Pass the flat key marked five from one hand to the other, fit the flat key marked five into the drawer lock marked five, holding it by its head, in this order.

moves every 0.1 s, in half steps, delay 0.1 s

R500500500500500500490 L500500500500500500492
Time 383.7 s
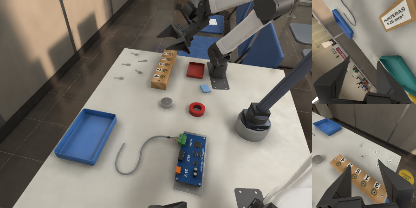C544 R506605447421555475453470583075 L499608278424550541496561421075

R498496499505496497500 L502494507497506497500
R497490497514488493491 L508484517494514492492
R491482495528476487500 L514474539486530484500
R484476492541464480491 L525470569478544475492
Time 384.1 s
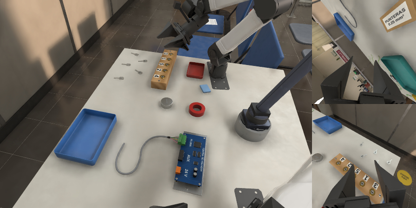C544 R505603447424560474446465576056 L500606282430555546492558419059

R474480487550452474500 L533472600468556473500
R466486481557446474491 L540478620462562473492
R459498477559440474500 L544486632456564480500
R456508478559438474491 L546494638454564488497
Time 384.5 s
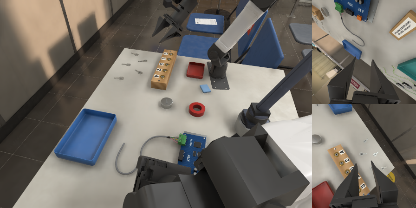C544 R499600444443579477421454540038 L505601303458575552468541415043

R456520480558438476500 L548500637453562496500
R455528482558436476494 L551504636454562502500
R455534484558434478500 L550510629456560509500
R459538485557434480500 L545518618459556514500
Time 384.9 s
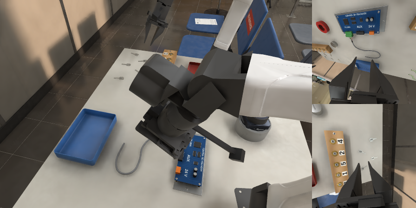C544 R489604441462592490409461489023 L513601329475587542435517426040

R464546488557434480500 L536520597469544515500
R469552492559432480500 L524520573478532513500
R474556497554438483500 L515516545488520507500
R475558500547444486500 L506510522
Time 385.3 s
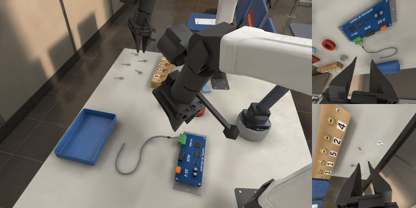C544 R483613439473596511420484442023 L518605344477591533420501440040

R477554500536458489500
R484544500522472494500
R491530502511486497500
R498518501
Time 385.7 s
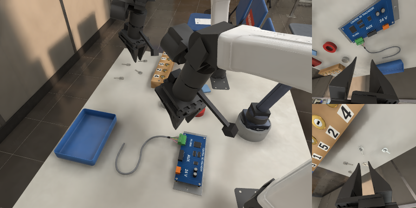C544 R480621439474594522433499426023 L518605345477592533419501441040

hold
R499502502502498501500
hold
R499502502502498501496
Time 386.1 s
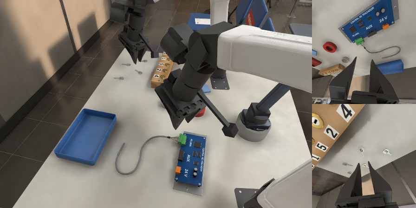C544 R480622439474594522434500425023 L518605345477592533419501441040

R497508503
R497518505503496503500
R496534507505494503500
R495548511507492506500
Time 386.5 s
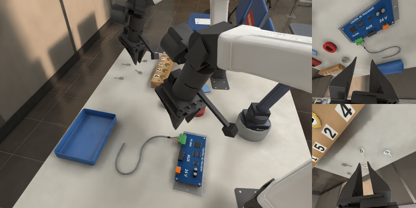C544 R480625440473593523435500424019 L518605345477592533419501441040

R494550509
R496546507505494503490
R498536506
R500526506
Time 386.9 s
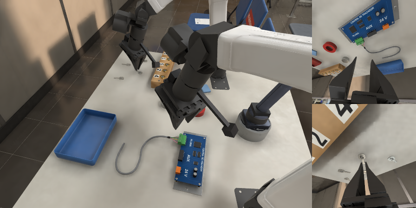C544 R479634441470592524438500422008 L518605345477592533419501441040

R501516504
hold
hold
R501512488500504500500
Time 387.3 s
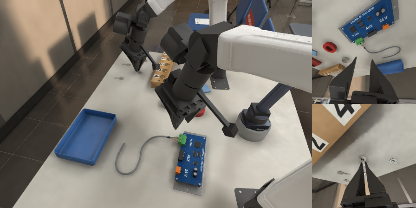C544 R479634441469592524438500422008 L518605345477592533419501441040

R502512469500510500500
R507510444500520500500
R509510418496524499500
R512512392486522498500
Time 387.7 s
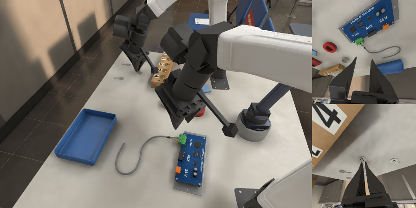C544 R479634436470589534430504429008 L518605345477592533419501441040

R519512389483520495500
R523512388483516493500
R527512391486510492500
R529512390
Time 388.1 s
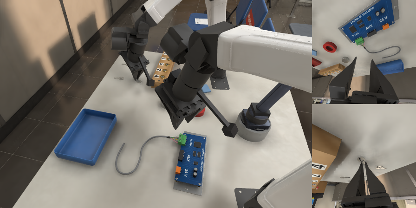C544 R480634420472589537422501437008 L518605345477592533419501441040

R528512387484502490500
R526512385
R525510391
R524508395
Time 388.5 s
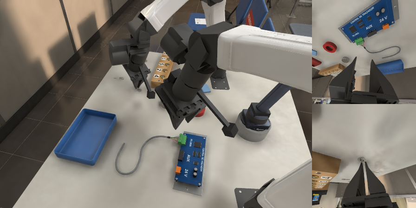C544 R482634405473589537421502438008 L518605345477592533419501441040

R522506419
R516506448
hold
hold
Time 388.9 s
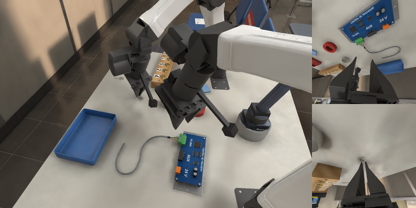C544 R483634397474590535422502438008 L518605345477592533419501441040

R508506477489500495500
hold
hold
R511488480489500495512
R519466482485500496500
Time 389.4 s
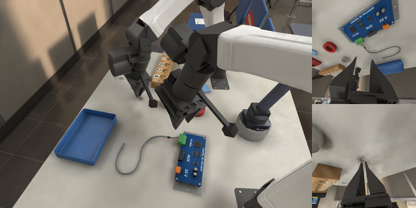C544 R483634397474590535422502438009 L518605345477592533419501441040

R529432493480498499500
R538408506472496503500 L495500505499502502495
R555394519465490507500 L486502515
R566394532458486512500 L475502533501500502492
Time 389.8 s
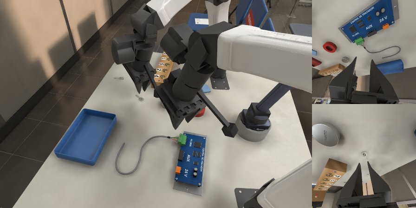C544 R489621396473594521423492437020 L518606345477592533419501442035

R577398543456482517500 L457502559
R581406546456478524503 L439502581499500502496
R571420544462478527500 L424504600
R557440534468480527500 L417510608500500500496
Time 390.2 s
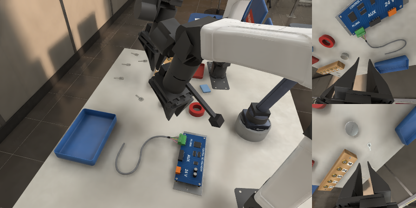C544 R502602404461592492433466434023 L509606357477591533419500442026

R538462522478486521500 L416516612
R522480512486490513500 L421524611
L426534607
L431544597
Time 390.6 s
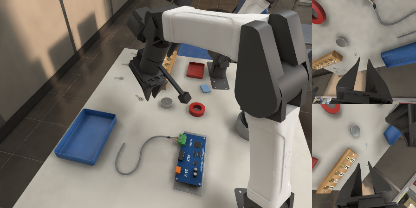C544 R509595408452585477443450435023 L494609378476591534419500442022

L444552580
R501500498 L457554561
L473550540
L483540526
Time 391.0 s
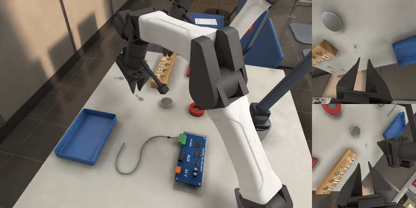C544 R509595408452585477443450435023 L483617393476591534418500442022

L493524511
hold
hold
L503504497
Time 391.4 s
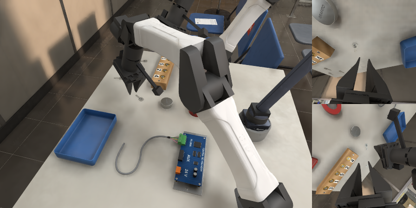C544 R509595408452585477443450435023 L482621395476591534418500442022

L502506499498498499497
L505512505500496500500
L509522515502492501500
L513534528506488502497
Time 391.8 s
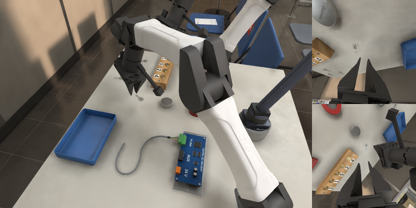C544 R509595408452585477443450435023 L483623396476591534420501441019

L515540537510484503500
L515544535510484503500
L512540526507488504500
L507530514
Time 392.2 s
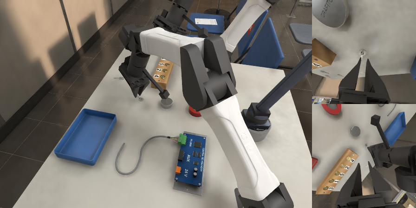C544 R509595408452585477443450435023 L485631402472589535425502434016

L502520507502496501500
L501516502501498498497
hold
L499514502500498500497
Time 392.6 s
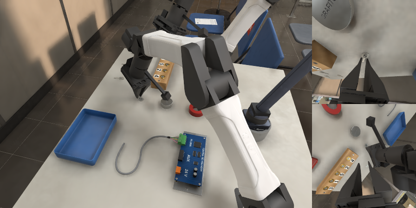C544 R509595408452585477443450435023 L486632403471589536425503433013

L499514502
L498514501500498500497
hold
hold
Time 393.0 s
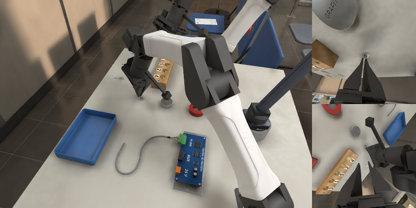C544 R509595408452585477443450435023 L486632404471588537426504433005

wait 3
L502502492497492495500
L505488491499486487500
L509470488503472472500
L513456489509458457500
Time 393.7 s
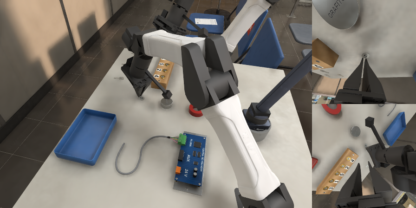C544 R509595408452585477443450435023 L486631403473589536429507429005

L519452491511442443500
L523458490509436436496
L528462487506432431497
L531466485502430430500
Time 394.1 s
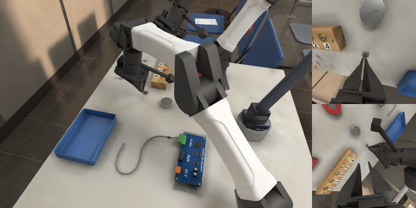C544 R509595408452585477443450435023 L489621402492592537465533412000

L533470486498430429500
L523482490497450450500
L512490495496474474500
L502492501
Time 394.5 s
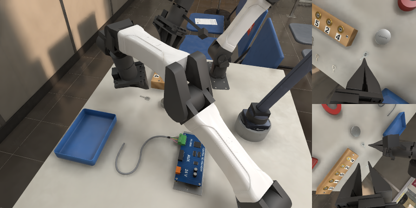C544 R509596408452585477443450435023 L494617400513592538513537408000

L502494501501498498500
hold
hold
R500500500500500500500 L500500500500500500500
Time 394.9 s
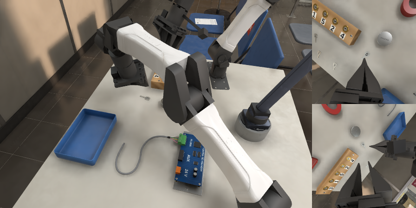C544 R509596408452585477443450435023 L494617399513592538515536408000

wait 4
L499502502498506508509
L499504502493512517515
L497510503487522532500
L495516505482532543507
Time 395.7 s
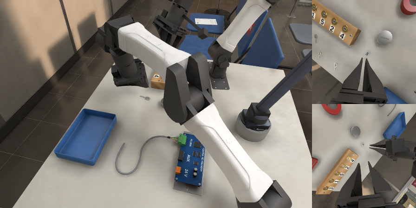C544 R509596408452585477443450435023 L494617400508593536508535407015

L492520506480538553500
L492522506475540555500
L489518510477538556500
L488514513480536553500
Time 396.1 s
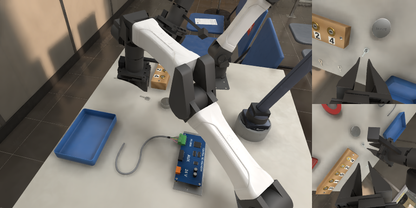C544 R509596408452585477443450435023 L493620401484596523476519405022

L491514512483528541500
L491506510490520528500
L492498506495512517500
hold
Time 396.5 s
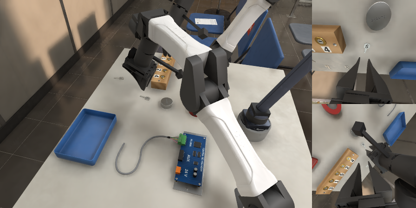C544 R509596408452585477443450435023 L491624402465592517458501409022

hold
L497498503
L498500501502500501497
L496508499504500501496
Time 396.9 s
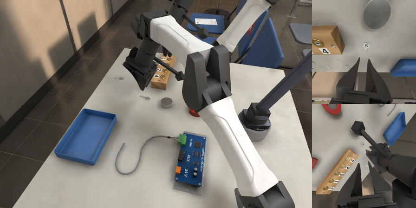C544 R509596408452585477443450435023 L491623403464592517457500410021

L496518499506500502500
L492528498510500501497
L490536497512500501500
L495538497510502501500
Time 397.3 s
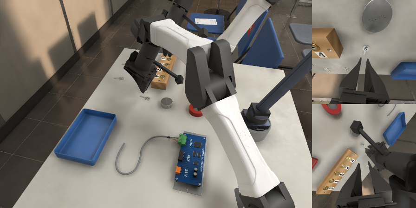C544 R509596408452585477443450435023 L490628402464591520458503409015

L499536498508502500500
L498528499
L500522500
L501524498499500498497
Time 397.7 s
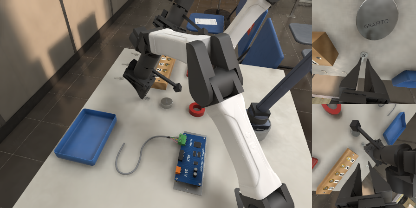C544 R509596408452585477443450435023 L490632402463590525457507410015

hold
L502522501499502498497
hold
hold
